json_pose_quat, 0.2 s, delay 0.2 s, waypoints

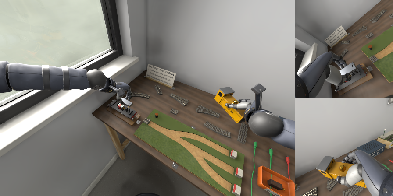R 502 -397 192, 74 20 -64, 26 -96 0, 41, tips 15 14 124, 21 70 125, 4 70 125, -12 71 121, -27 70 109. L 565 117 145, -1 0 -100, -83 56 0, 20, tips 15 -29 124, 24 -64 125, 6 -64 125, -10 -43 56, -22 -42 50. Base. Camera 131 0 611, 70 0 -72, 0 -100 0
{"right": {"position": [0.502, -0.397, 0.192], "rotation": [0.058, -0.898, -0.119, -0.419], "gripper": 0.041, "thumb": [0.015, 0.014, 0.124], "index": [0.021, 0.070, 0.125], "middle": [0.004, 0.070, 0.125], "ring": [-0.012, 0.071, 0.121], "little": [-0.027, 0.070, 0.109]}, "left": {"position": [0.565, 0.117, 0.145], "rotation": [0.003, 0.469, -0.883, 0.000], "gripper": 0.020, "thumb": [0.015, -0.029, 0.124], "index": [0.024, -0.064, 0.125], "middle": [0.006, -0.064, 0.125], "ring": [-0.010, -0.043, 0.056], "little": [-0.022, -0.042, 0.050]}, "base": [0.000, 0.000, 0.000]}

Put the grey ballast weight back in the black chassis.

{"right": {"position": [0.502, -0.398, 0.192], "gripper": 0.027, "thumb": [0.016, 0.036, 0.120], "index": [0.020, 0.059, 0.123], "middle": [0.004, 0.064, 0.123], "ring": [-0.012, 0.070, 0.121]}, "left": {"position": [0.589, 0.147, 0.115], "rotation": [0.002, 0.469, -0.883, -0.001], "gripper": 0.006, "thumb": [0.018, -0.051, 0.116], "index": [0.022, -0.052, 0.121], "middle": [0.005, -0.053, 0.121], "little": [-0.022, -0.042, 0.051]}}
